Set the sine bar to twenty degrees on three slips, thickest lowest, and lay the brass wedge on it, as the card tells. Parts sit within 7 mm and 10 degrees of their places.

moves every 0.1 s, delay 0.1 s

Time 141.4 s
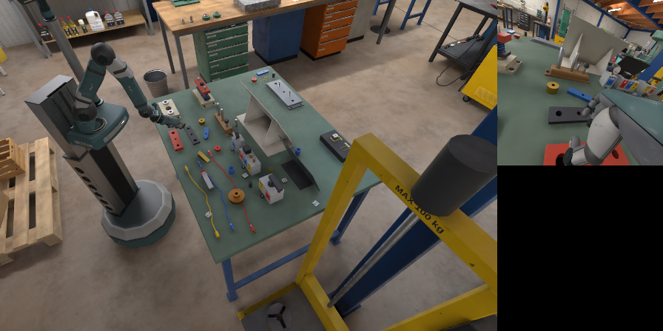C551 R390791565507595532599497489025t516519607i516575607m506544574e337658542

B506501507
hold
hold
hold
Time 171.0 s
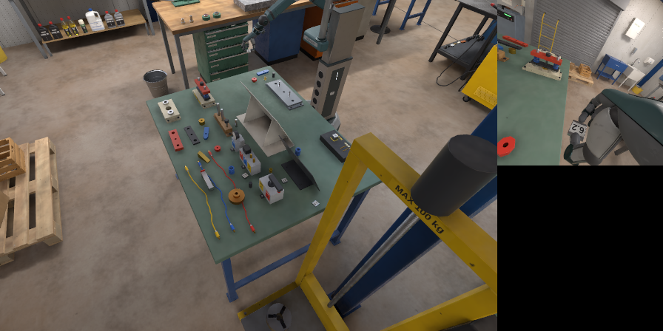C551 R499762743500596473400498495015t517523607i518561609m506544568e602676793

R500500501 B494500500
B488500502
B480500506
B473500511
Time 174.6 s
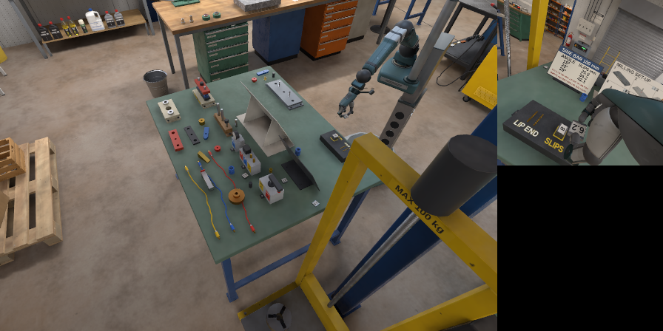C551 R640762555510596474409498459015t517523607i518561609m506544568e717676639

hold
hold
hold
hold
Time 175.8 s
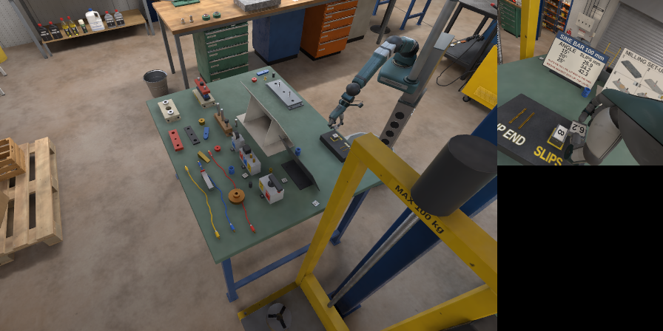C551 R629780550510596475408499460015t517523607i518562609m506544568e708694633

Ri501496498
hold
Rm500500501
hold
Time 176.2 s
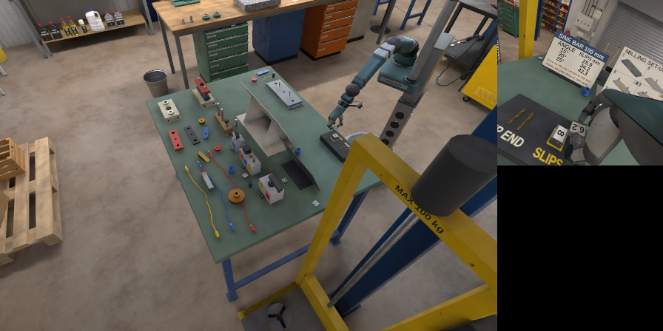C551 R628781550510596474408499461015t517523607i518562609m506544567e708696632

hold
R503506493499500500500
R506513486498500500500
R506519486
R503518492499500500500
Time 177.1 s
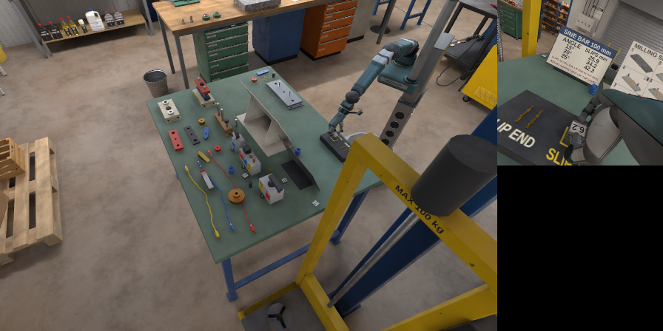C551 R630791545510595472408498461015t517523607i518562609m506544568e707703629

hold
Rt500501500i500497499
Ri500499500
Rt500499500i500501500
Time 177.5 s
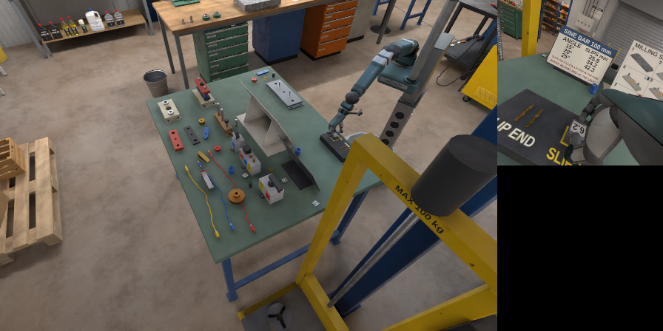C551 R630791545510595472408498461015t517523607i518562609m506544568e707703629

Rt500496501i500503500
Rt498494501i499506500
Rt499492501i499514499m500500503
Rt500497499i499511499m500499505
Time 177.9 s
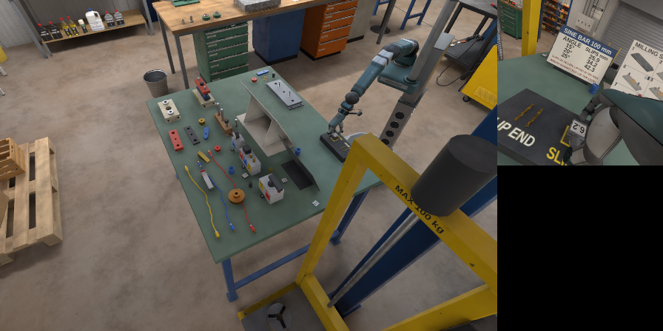C551 R630791545510595472408498461022t516519608i518566609m506544568e707703629

Rt501501499i499507499
R500497500m500500503
R500486500m500500502
R501474500
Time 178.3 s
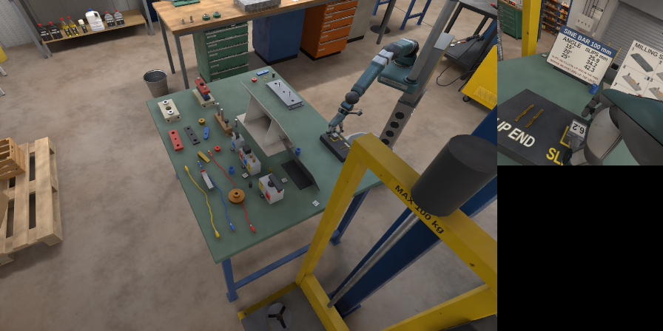C551 R630790545510595472408498461027t517518607i516575608m506544573e707703629

R501469500
R501473501
R500484500
hold
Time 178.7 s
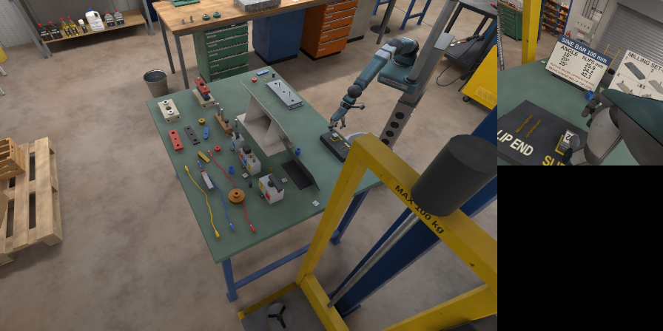C551 R630779545510595472408498461026t517518607i516575608m506543574e709697631

R500500500
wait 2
Rt500499503i500503505m500500504
Rt501492512i500513514m499503520
Rt502481516i501524516m498523542
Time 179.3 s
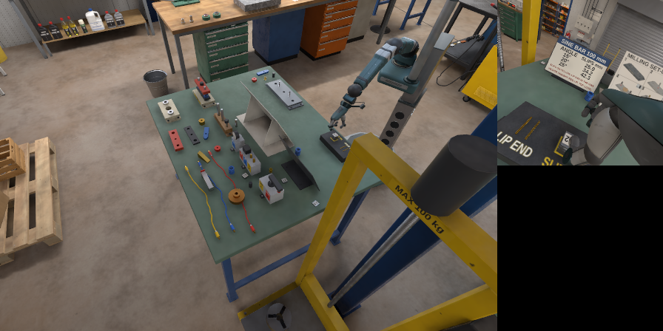C551 R630778545510595472408498461030t517517611i516579614m506543580e709696631

Rt498473513i503526510m498555546
Rt499478505i505516503m499554531
Rt499487500m500539510
Rt499495499i503502500m500520500
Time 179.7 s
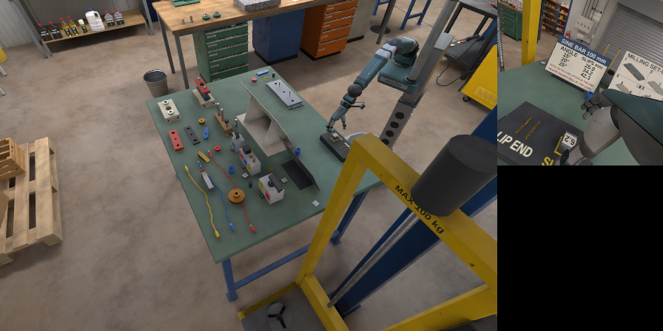C551 R630778545510595472408498461096t517490623i520605624m504597626e709696631

Ri501501500
hold
hold
hold
R508494507501498501500t500515501i500485501m500489500
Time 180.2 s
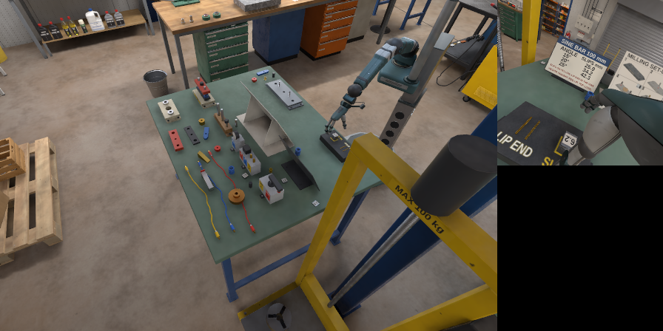C551 R630778545510595472408498461096t515488623i521606624m504606625e709696631

R517488515503496502500t500516501i500484501m500488500
R526482523505493503500t500514501i500486501m500488500
R530480527506492503500t500511500i500488500m500488500
R531479528506492503500t500513500i500487500m500488500
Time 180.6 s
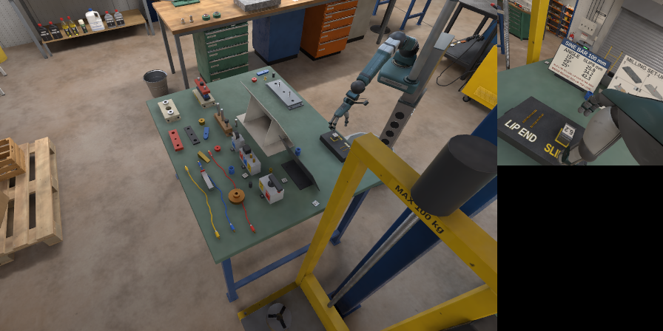C551 R636774550509597476410497456075t515503624i521591625m504595625e712686634

R530479527506492503500t500512500i500489500m500488500
R525483522505493502500t500509500i500495500m500488500
R518488515504495501500t500502500i500497500m500495500
R510495507t500502500m500495500
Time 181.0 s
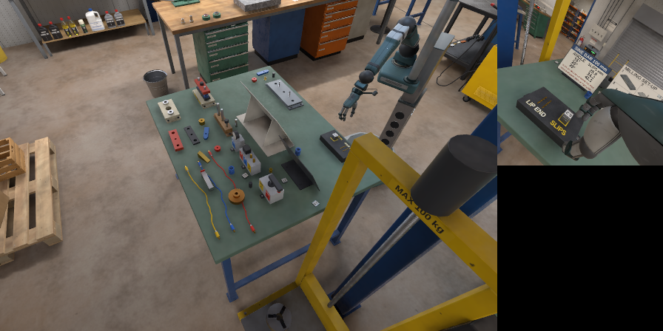C551 R648766562506599484416496446049t515515625i521578625m504581625e721671641

Rt500502500i500496500m500500499
R501500500t500501500i500499500m500498500
Rt500503500i500497500
Rt499500500i500501500
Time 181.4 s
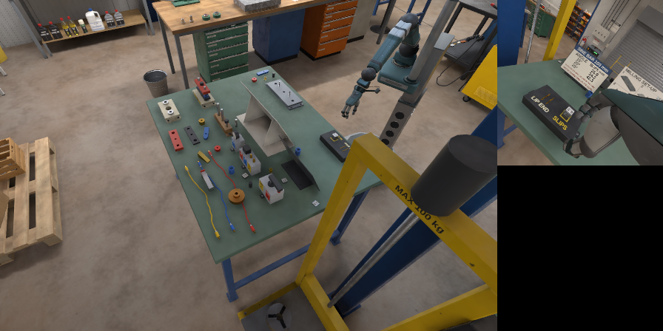C551 R650765563506599486417497445044t515517625i521575625m504577625e722668643

B503500499
Rt500499500 B508500499
B515500498
B521500498
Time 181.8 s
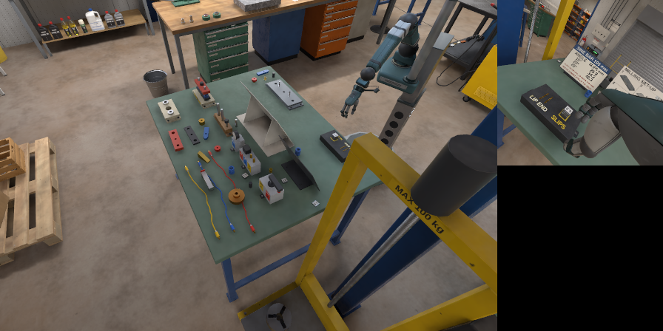C551 R647765566506599486417498445044t515517625i521576625m504576625e720668645

B527500497
B532500497
B537500496
B543500496
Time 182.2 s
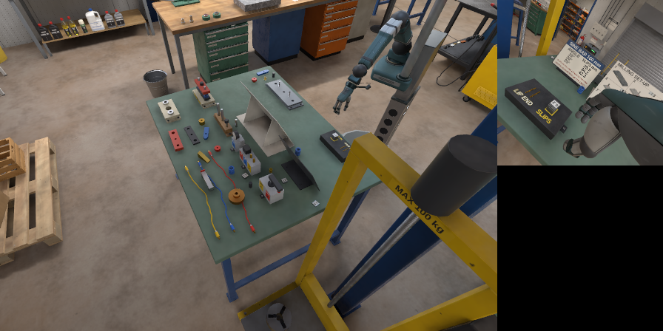C551 R636765576506599486416498446044t515517625i521576625m504576625e710668654

B548500495
B553500493
B557500492
B561500492
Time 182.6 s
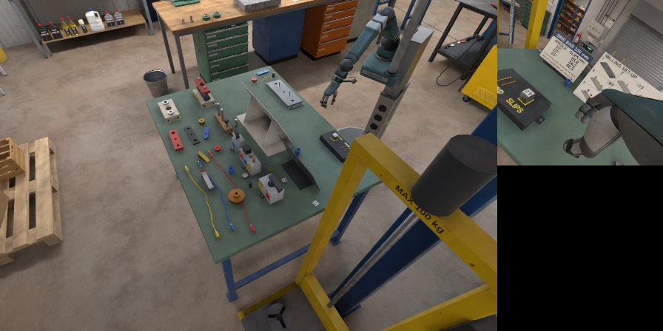C551 R618765592506599486415498447044t515517625i521576625m504576625e693668669

B564500491
B568499490
B570499490
B572499491
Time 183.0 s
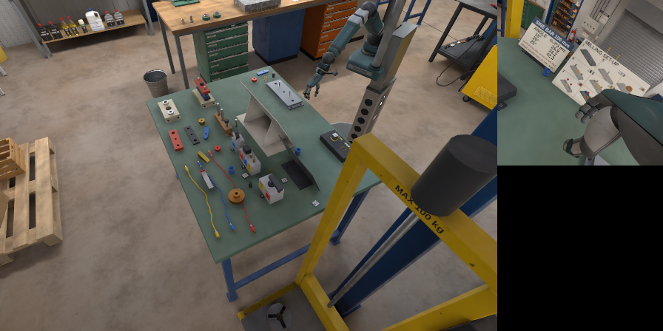C551 R594765615505599486414498450044t515517625i521576625m504576625e671668690

B574499492
B576499491
B576499491
B577499490
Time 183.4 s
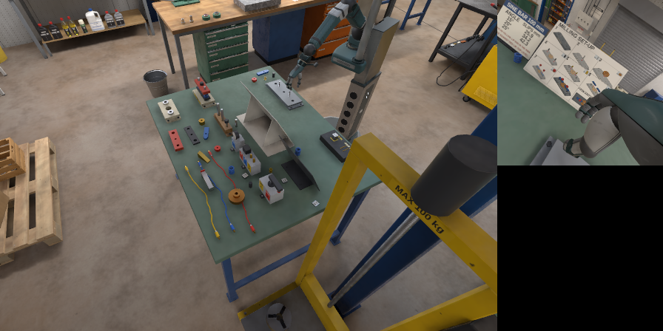C551 R572765637505599486412498452044t515517625i521576625m504576625e653668707

B577499491
B576500491
B574500491
B573499490
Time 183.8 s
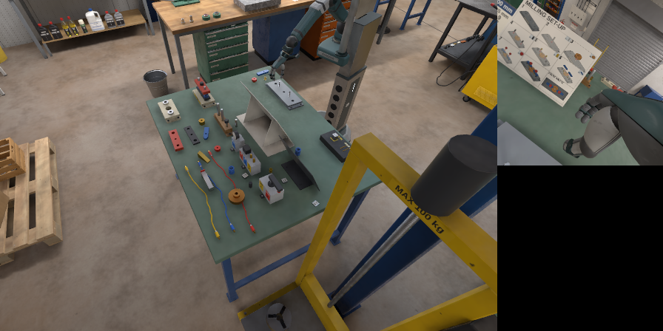C551 R544765667505599485411498454044t515517625i521576625m504576625e624668737

B571499489
B569499491
B565500493
B562500493
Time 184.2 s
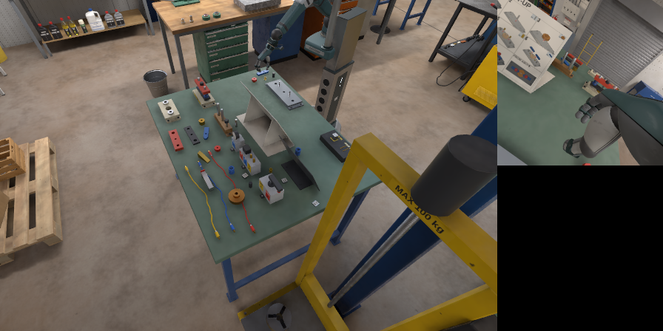C551 R521765692504599485410498457044t515517625i521576625m504576625e604668760

B558500492
B554499491
B549500493
B544500495
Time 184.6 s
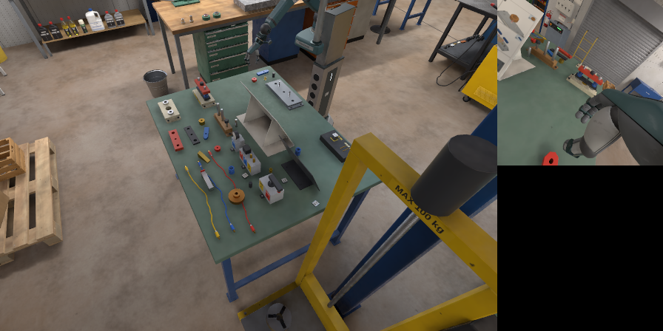C551 R505765711504599485409498459044t515517625i521576625m504576625e591668775

B539500496
B534500495
B528500496
B522500496
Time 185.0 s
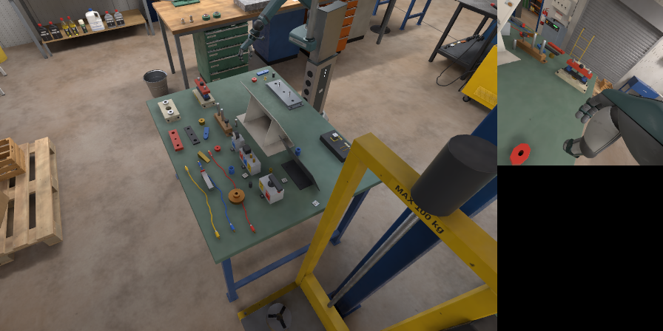C551 R494765724504599485408498460044t515517625i521576625m504576625e580668788

B516500497
B510500498
B505500500
B504500503
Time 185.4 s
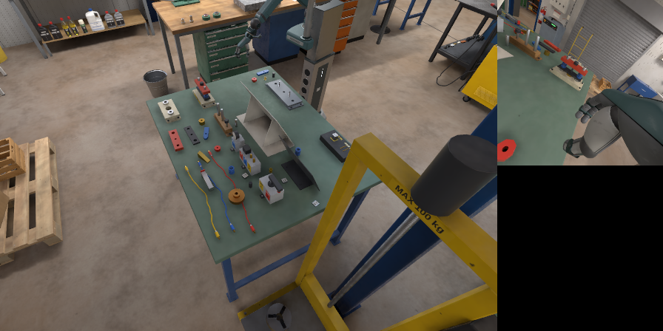C551 R490765730504599485408498461044t515517625i521576625m504576625e575668794

B508500509
B515500515
B522500522
B529501529
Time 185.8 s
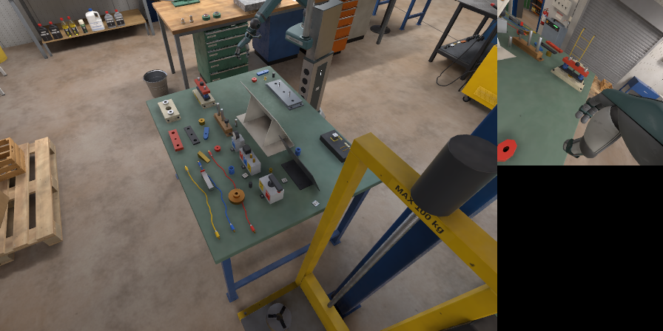C551 R490765729504599485409497458044t515517625i521576625m504576625e573668796

B535501536
R501500499 B540501541
R500500500500499500500 B546502545
B551502552
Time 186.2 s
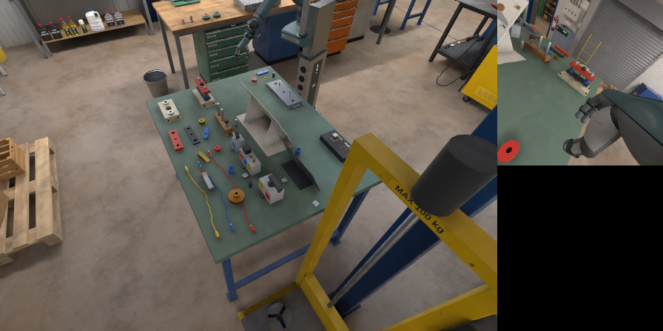C551 R490765725506599486414497449044t515517625i521576625m504576625e567668800

B556503556
B560503559
B564504563
R500500500 B567504566
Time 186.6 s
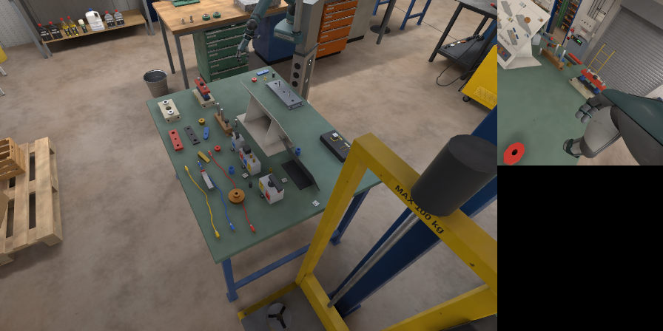C551 R491765718508599487426497433044t515517625i521576625m504576625e550668807

B570505569
B573505571
B574505573
B575505573
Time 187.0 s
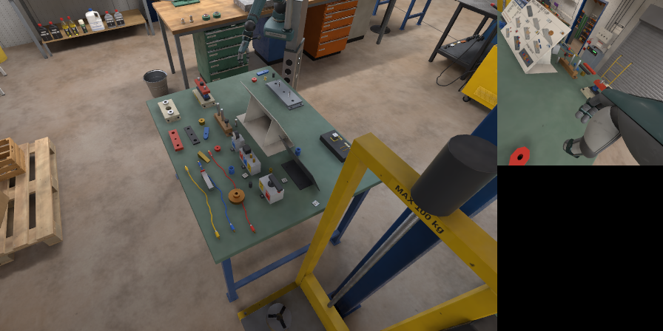C551 R493765712510599489440497420044t515517625i521576625m504576625e538668810

B576505575
B576506575
R500500500 B576506574
B575505572
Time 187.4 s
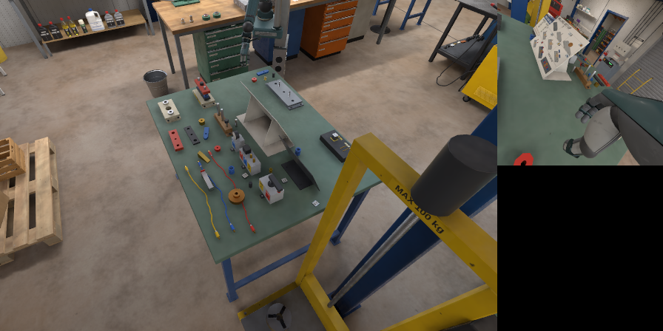C551 R497765705513599492459497409044t515517625i521576625m504576625e519668811

B573505569
B570505569
B567505566
B564504562
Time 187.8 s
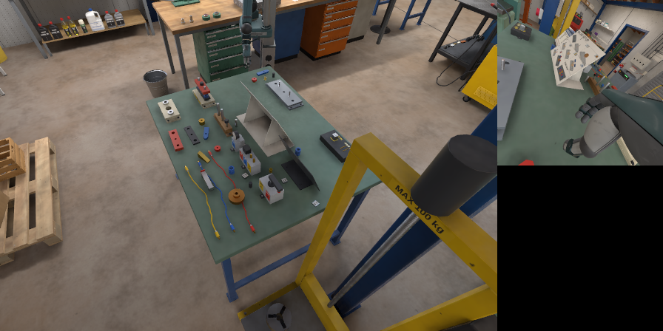C551 R501765700514599494478497402044t515517625i521576625m504576625e501668807

B561504559
B557504555
B552503550
B546503543
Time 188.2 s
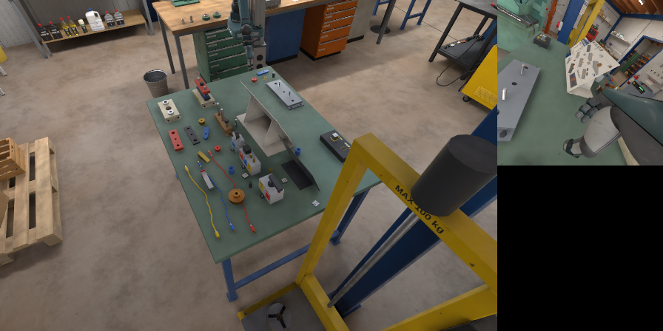C551 R506765696515599497496497400044t515517625i521576625m504576625e486668802

R499500500 B540502539
R500499500500500500500 B535502534
B529502527
B523501521
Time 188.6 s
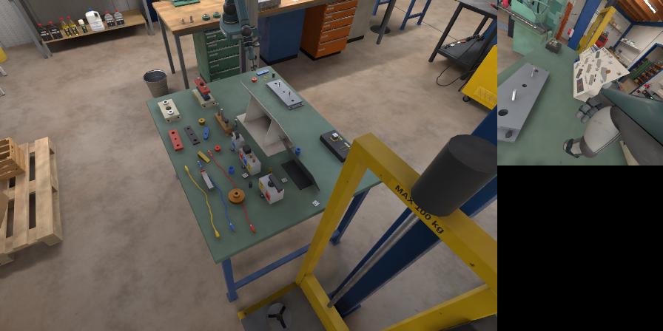C551 R510765694515599499508498400044t515517625i521576625m504576625e476668796

R500500500 B517501513
R499500500 B510501508
B504501504
B503501502
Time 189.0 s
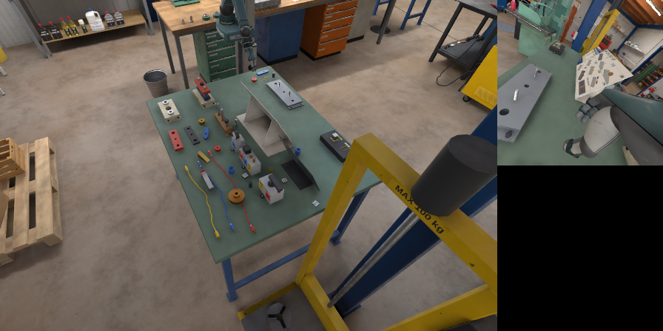C551 R509765693515599499511498401044t515517625i521576625m504576625e473668794

B507501503
B513501503
B519501501
B524501499
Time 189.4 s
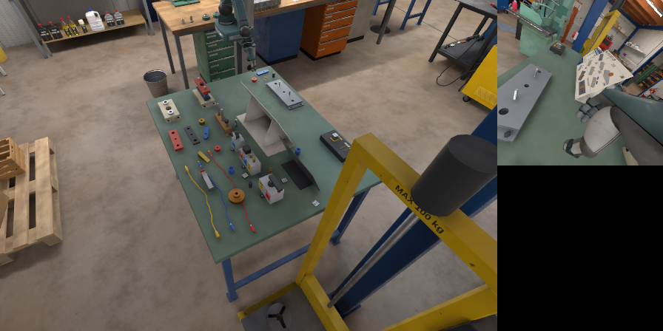C551 R508765692515599499512497401044t515517625i521576625m504576625e469668792

B529501497
B534500496
B539500495
B543500496
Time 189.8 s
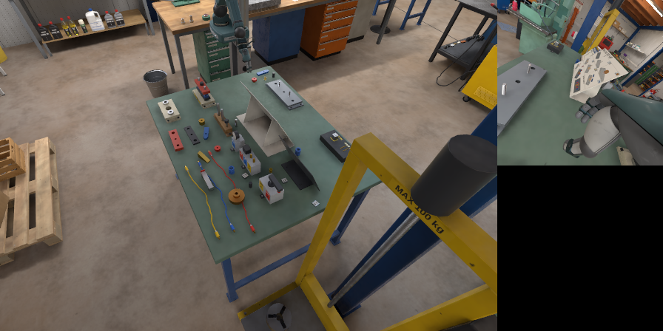C551 R499765687515599499513497401044t515517625i521576625m504576625e461668788

B547500498
B552500498
B556499499
B560499499
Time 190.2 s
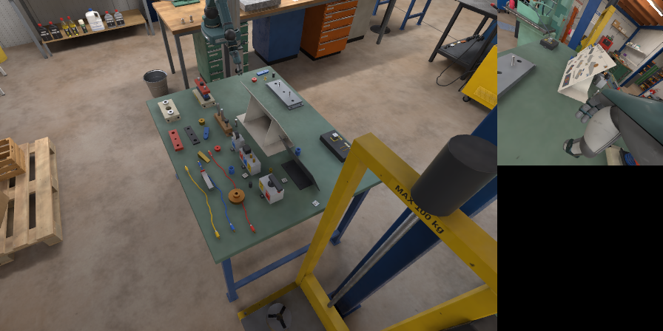C551 R482765680515599500514497401044t515517625i521576625m504576625e444668780

B562499501
B566499504
B568499505
B571499506
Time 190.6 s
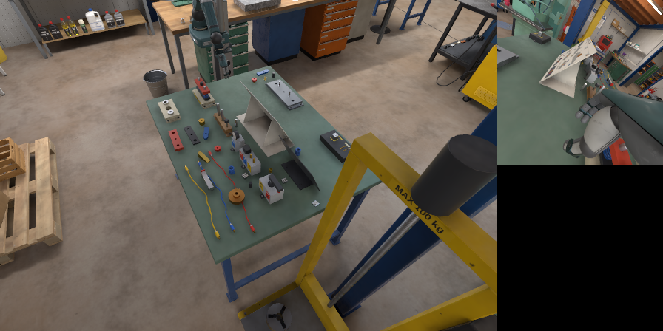C551 R459765669515599500515497401044t515517625i521576625m504576625e421668769

B573499506
B575500508
B576500509
B577500508
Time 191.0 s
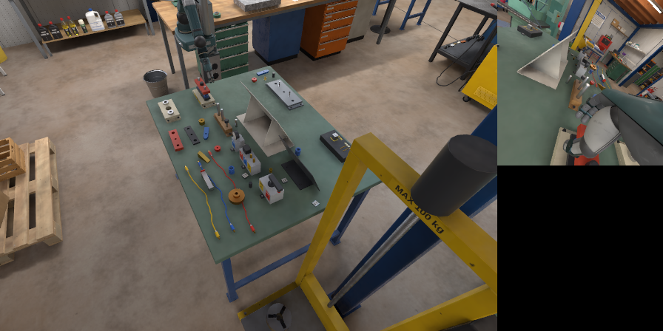C551 R434765656515599500517497402044t515517625i521576625m504576625e395668756

B577500507
B578500509
B577500508
B577500508
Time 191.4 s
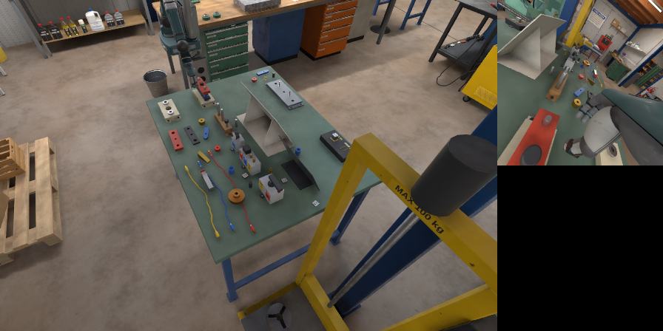C551 R408765643515599500519497402044t515517625i521576625m504576625e367668742

B576500508
B575500508
B573500508
B571500508
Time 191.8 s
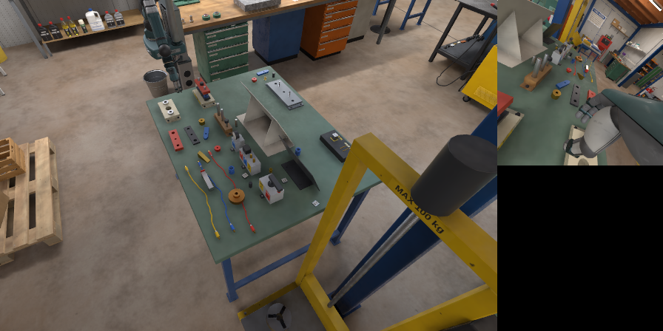C551 R381765627515599501521497402044t515517625i521576625m504576625e334668724

B569500508
B567500507
B563500507
B560500506
